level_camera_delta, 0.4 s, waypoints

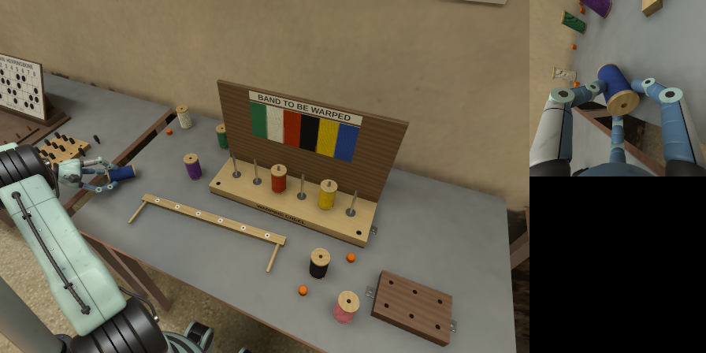R -536 714 662, 77 51 38, -46 86 -24, 43, tips 0 -28 147, 26 15 148, -27 15 148. Base. Camera 753, -3 75 66, 100 4 0

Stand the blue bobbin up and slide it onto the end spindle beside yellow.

R538465482500500500485t500498499i495497498m505498499 B500500500
